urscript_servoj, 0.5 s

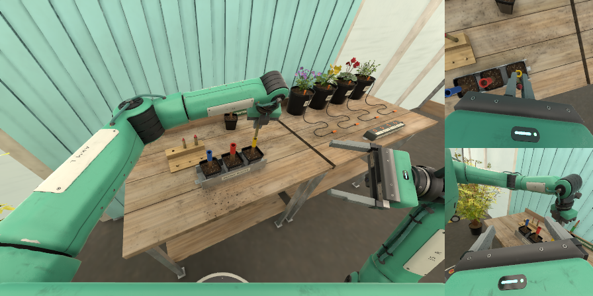R joints 10 21 39 141 -67 92 -42, 358 -258 352, 34 94 -7, 88 -30 37, 110. L joints 92 -3 -83 75 -114 91 75, 657 -146 255, 42 -1 -91, -2 -100 0, 11. Torso joints 688. Camera 137 -1 623, 72 0 -69, 0 -100 0
servoj([0.1710, 0.3638, 0.6872, 2.4677, -1.1681, 1.6102, -0.7277]) # right
rq_move(0) # right
servoj([1.5988, -0.0481, -1.4492, 1.3047, -1.9946, 1.5872, 1.3018]) # left
rq_move(229) # left
set_torso([0.688])

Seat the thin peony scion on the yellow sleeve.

servoj([1.5748, -0.0843, -1.4691, 1.2085, -2.0096, 1.5733, 1.3278]) # left
rq_move(236) # left
